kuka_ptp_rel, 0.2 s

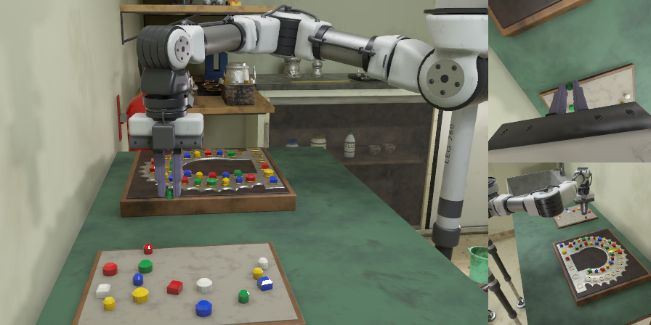R joints 56 100 -90 107 99 -87 -29, 724 -17 98, 0 0 -100, -98 18 0, 13. Torso joints 595. Base. Camera 743 753 364, -17 -94 -28, -98 18 1

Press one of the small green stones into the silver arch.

PTP_REL {A1 5.02, A2 -0.49, A3 0.19, A4 -1.30, A5 -0.27, A6 -0.38, A7 -5.74}
GRIP(0.4)
